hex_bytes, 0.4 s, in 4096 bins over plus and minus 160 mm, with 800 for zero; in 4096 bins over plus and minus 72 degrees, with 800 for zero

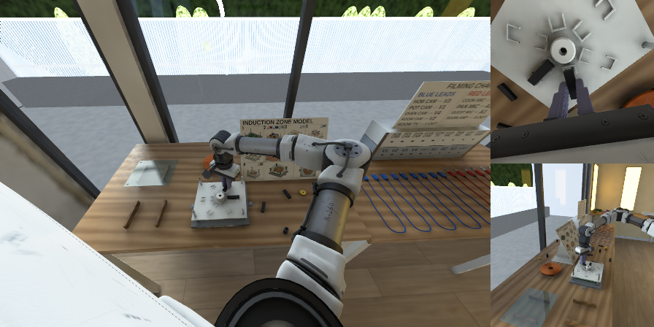R -79 547 455, 0 100 0, -89 0 46, 14. Base. Camera 629, 0 68 73, 100 0 0

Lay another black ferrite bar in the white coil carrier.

7F6809833800800800FFF800800800
